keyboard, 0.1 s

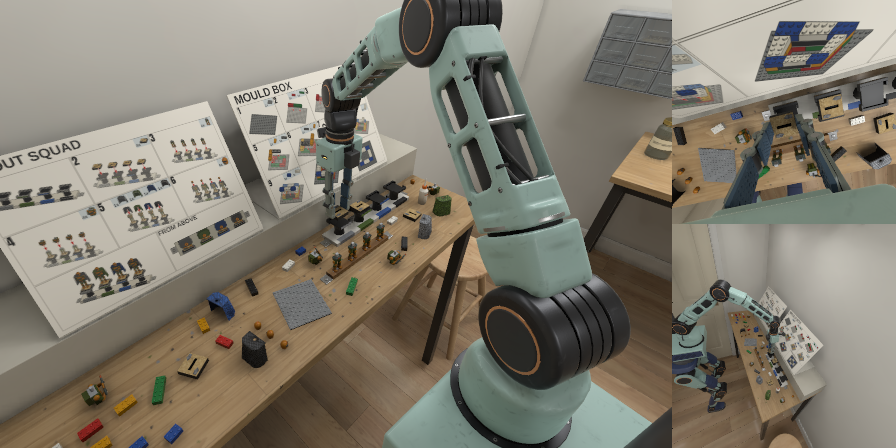R 10 532 765, -1 100 -1, 71 2 71, 39. Base. Camera 635, 1 61 79, 100 -1 0

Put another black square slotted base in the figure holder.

> w1 x9
